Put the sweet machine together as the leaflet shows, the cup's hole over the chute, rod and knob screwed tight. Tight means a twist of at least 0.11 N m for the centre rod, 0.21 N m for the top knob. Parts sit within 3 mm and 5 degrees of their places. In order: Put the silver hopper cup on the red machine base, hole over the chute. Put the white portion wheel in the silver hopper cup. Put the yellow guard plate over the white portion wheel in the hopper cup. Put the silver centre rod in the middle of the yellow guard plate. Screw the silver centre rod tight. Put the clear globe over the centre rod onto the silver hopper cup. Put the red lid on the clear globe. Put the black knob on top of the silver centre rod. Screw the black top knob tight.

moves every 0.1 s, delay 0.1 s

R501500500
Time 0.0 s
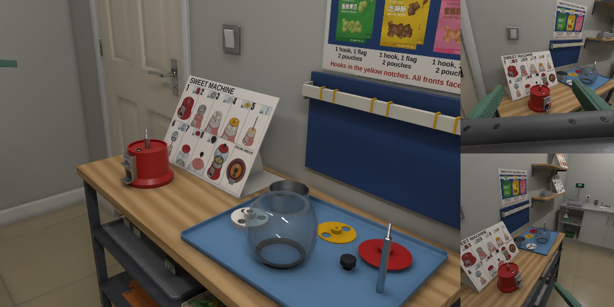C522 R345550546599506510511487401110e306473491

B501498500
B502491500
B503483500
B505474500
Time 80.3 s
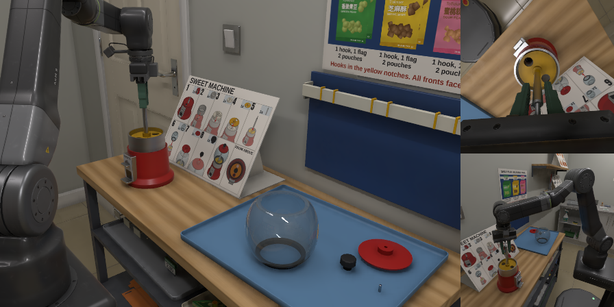C522 R436581548499600500486500599022e414490464

R500499499501450500500
R500499498501450500500
R500499498500450500500
R500499499500450500500
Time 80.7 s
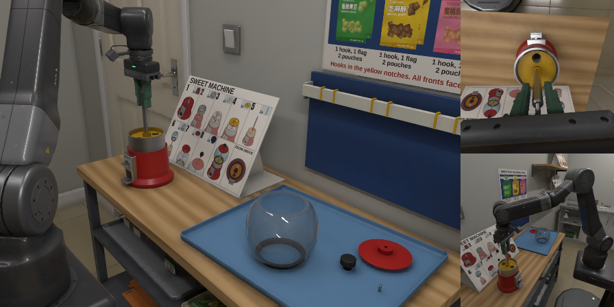C522 R437581548499600500421500561022e414490464

R500499499501450500500
R500498498501449500500
R500498498501449499500
R500499499501450499500
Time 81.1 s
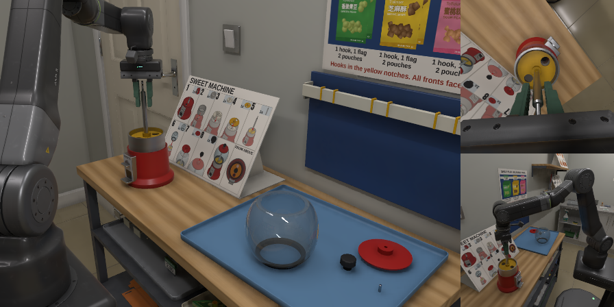C522 R437581548499600500401499488022e414490464

R499499499500450500500
R500499498500450500500
R500499498501450500500
R500499499501450500500
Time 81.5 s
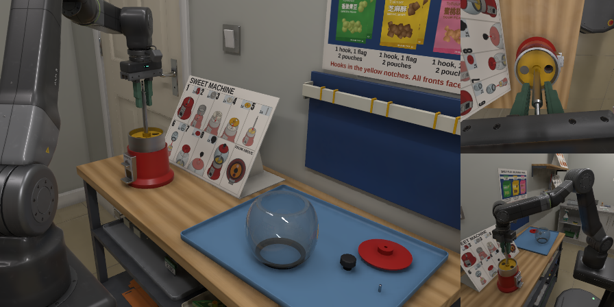C522 R437581548499600499437499422022e414490464

R500499499501450500500
R500499499500450500500
R500499498500450499500
R500499498501449500500
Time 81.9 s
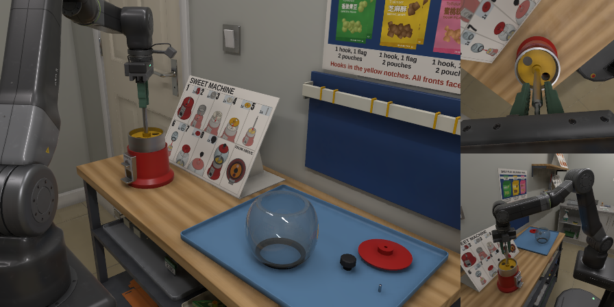C522 R437581548499600499509499400022e414490464

R500498499501461500500
R500499499501482500500
hold
hold
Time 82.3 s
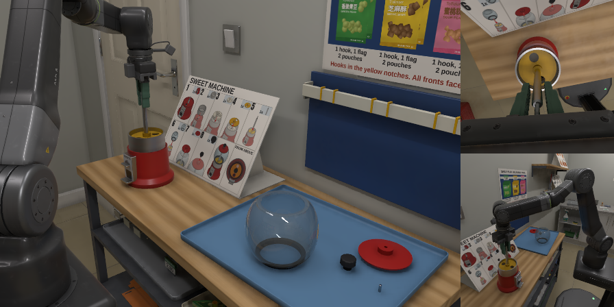C522 R436581548499600500552500415022e414490464

hold
R500499498500500500478
hold
hold
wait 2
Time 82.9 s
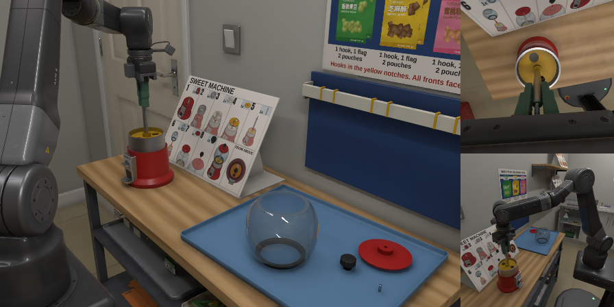C522 R436581548500600500552500415013e414490464

hold
R500499499500512500500
R500499499500532500500
R500499499500546500500
R500499498500550500500
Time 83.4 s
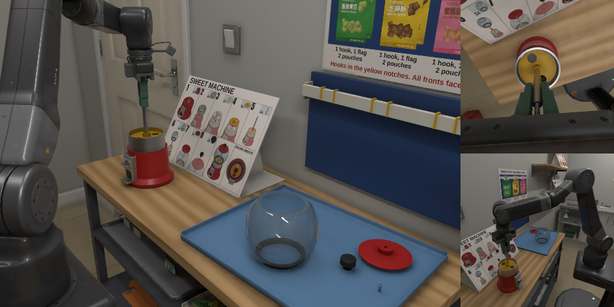C522 R436581548500600500531500405013e414490464

R500499498500550500500
R500499498500550500500
R500499498499550500500
R500499498499551501500
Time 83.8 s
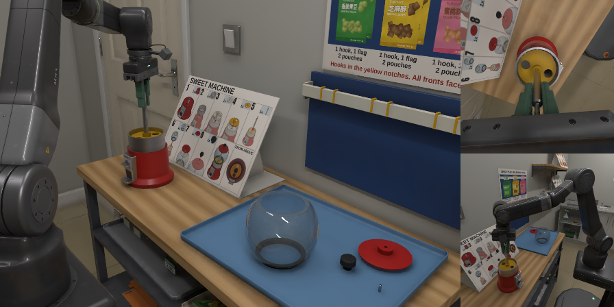C522 R436581548500600500448500415013e414490464

R500499498499551501500
R500499498499550500500
R500499498499550501500
R500499498499550501500
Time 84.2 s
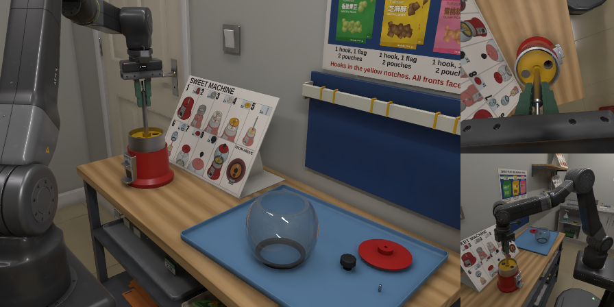C522 R436581548500600500406500467013e414490464

R500499498499550501500
R500499498499551501500
R500499498499551501500
R500499498499550501500
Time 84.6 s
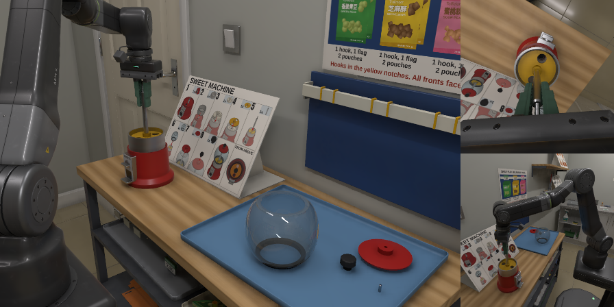C522 R437581548500600500409500542013e414490464

R500499498500550501500
R500499498500550501500
R500499498500550501500
R499499498500551501500
